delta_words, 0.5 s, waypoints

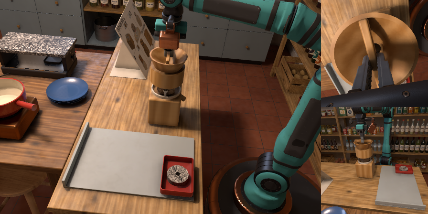R 61 546 972, 0 100 0, 100 0 -9, 12. Camera 860, 3 64 77, 100 -5 0

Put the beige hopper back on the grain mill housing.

R down 22 near 2 tipaway 0 close 12
